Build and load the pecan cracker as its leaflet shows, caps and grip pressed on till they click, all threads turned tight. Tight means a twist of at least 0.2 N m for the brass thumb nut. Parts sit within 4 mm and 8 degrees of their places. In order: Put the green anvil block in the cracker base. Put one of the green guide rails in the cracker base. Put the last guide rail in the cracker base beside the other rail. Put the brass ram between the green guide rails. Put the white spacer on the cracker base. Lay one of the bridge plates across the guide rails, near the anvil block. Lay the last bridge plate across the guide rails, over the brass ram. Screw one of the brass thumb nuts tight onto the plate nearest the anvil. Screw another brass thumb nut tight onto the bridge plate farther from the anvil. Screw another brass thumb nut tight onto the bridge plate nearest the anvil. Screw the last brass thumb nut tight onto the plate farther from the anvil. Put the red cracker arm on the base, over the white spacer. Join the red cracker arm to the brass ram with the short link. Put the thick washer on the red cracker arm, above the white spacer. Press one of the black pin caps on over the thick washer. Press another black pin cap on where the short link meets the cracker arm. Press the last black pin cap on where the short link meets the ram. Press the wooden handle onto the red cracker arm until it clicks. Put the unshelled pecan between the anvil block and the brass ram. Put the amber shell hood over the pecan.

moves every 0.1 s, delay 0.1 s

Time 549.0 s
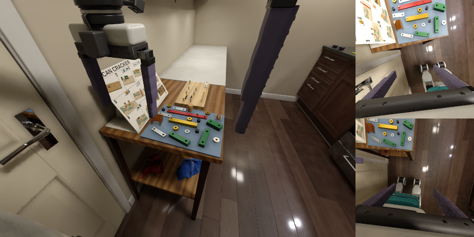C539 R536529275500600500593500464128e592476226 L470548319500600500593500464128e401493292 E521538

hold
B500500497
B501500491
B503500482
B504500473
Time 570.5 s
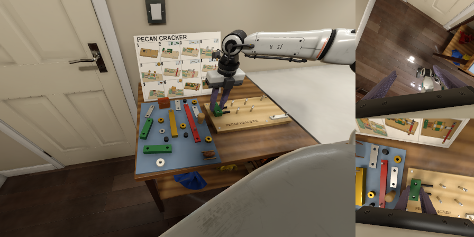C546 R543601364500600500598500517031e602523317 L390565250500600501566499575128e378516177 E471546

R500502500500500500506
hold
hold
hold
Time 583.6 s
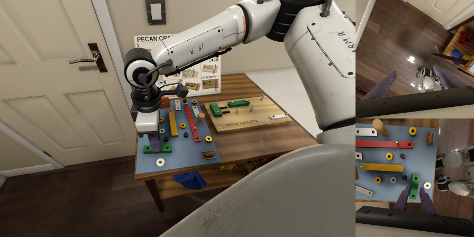C546 R482598316500600500505500400034e553509330 L390565250500600501566500575128e378516177 E471546

hold
hold
R500503500
R500508500
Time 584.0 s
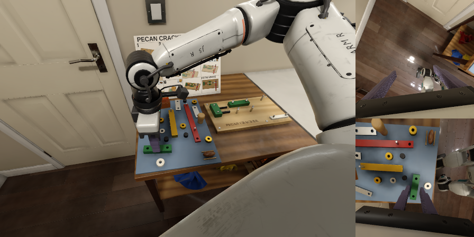C546 R482599316500600500505500400034e553509330 L390565250500600501566499575128e378516177 E471546

R500513500
R500517501
R500515500
R500509500
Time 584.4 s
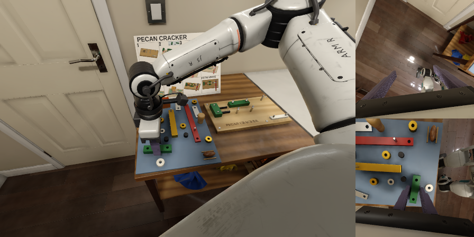C546 R482605316500600500505500400034e552512331 L390565250500600501566499575128e378516177 E471546

R500504500
hold
hold
R500500500500500500476
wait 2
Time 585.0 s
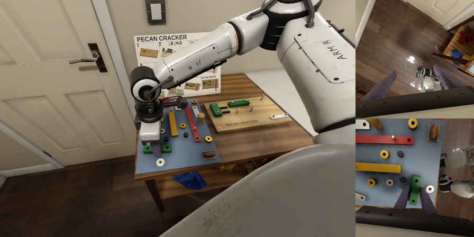C546 R482606316500600500505500400034e551513331 L390565250500600501566499575128e378516177 E471546

hold
hold
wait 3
R500495500
R500488500
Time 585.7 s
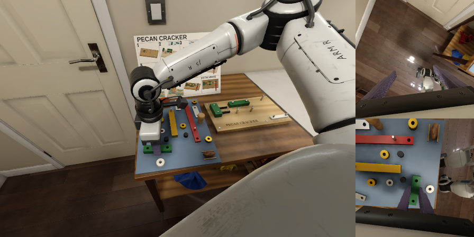C546 R483606316500600500505500400024e551513331 L390565250500600501566499575128e378516177 E471546

R501476501
R505467502
R516463508500499500500
R528466514e535488493
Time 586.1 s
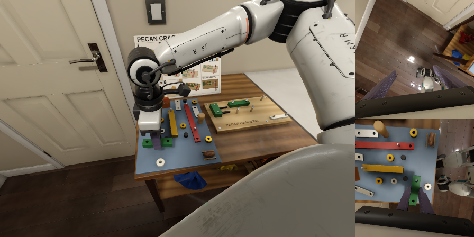C546 R484595317500600500505500400024e555509330 L390565250500600501566499575128e378516177 E471546

R537476519500498500500e543494493
R544487522500497499500e547503493
R546494523e548510491
R547498524500498499500e546514489
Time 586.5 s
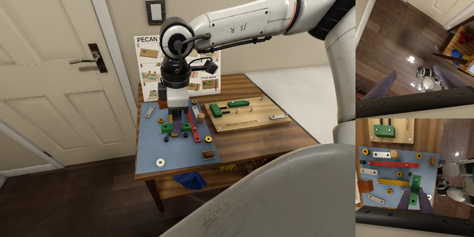C546 R502586325500600500508500400024e574508327 L390565250500600501566499575128e378516177 E471546

R547499524500498499500e544516487
R547499524500498499500e542515484
R547500524500498499500
R546500524500498499500
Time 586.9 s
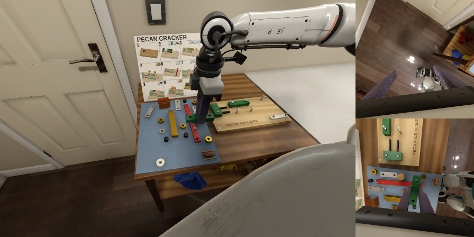C546 R523586336500600500511500401024e594514321 L390565250500600501566499575128e378516177 E471546

R547500524501498499500
R547499524501498500500
R547499525500498500500
R547499525500498499500
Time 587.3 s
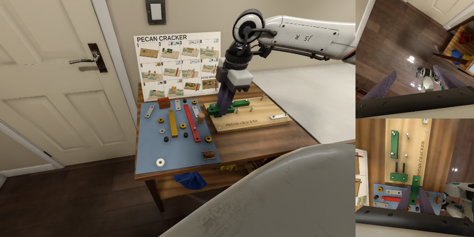C546 R543586346499600500515500401024e609524312 L390565250500600501566499575128e378516177 E471546

R547499524500498499500
R546500524
R544502523501499499500
R540503521
